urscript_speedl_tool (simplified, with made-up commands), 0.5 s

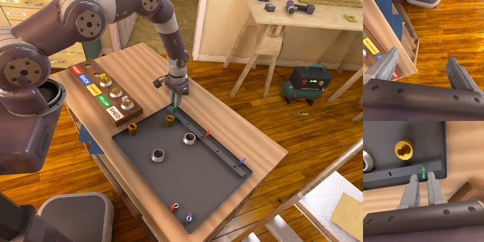R 22 664 683, 0 100 0, -67 0 74, 19. L -601 455 641, 0 100 0, -99 0 -11, 94. Base. Camera 1555, 6 76 65, 100 -7 0

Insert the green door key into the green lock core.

right: speedl(in_tool([0.000, 0.000, 0.046, 0.00, 0.00, 0.00]), a=5)
right: rq_move(203)
left: speedl(in_tool([0.000, 0.000, 0.000, 0.00, 0.00, 0.00]), a=5)
left: rq_move(0)
set_base([0.000, 0.000, 0.000])
